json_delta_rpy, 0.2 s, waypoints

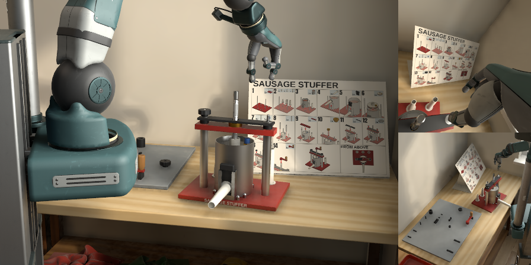R 501 301 1177, -4 12 -99, 92 39 0, 30, tips 15 15 125, 15 78 125, 7 43 74. Base. Camera 63 -1047 1391, 19 95 -25, 98 -20 1

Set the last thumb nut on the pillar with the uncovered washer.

{"arm": {"position": {"x": -72.2, "y": 138.2, "z": -0.5}, "rotation": {"roll": -1.3, "pitch": -1.0, "yaw": 18.0}, "grip": 0.31, "thumb": {"thumb_x": 0.2, "thumb_y": 0.1, "thumb_z": 0.1}, "index": {"index_x": -0.4, "index_y": 0.5, "index_z": -0.2}, "middle": {"middle_x": 0.0, "middle_y": 0.0, "middle_z": 0.1}}, "base": {"forward": 0.4, "left": 0.0, "turn_left": 0.1}}
